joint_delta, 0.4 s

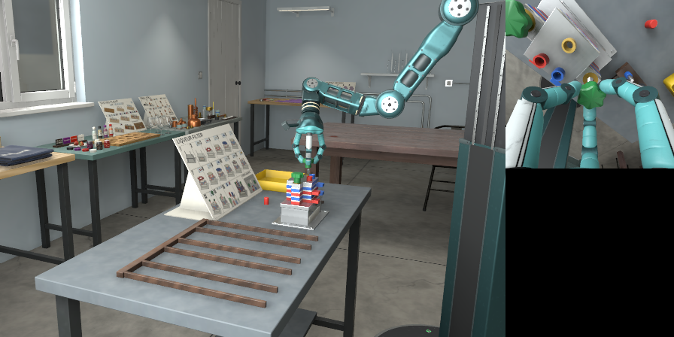R joints 32 25 81 42 -108 93, 480 -166 989, 0 0 -100, -38 -92 0, 27, tips 0 -20 152, 21 12 152, -19 11 152. Torso joints 840. Base. Camera 1077 1317 1316, -25 -94 -22, -97 26 1

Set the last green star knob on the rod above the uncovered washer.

R500495484496513482485t500523486i470483481m531482479 B500500500
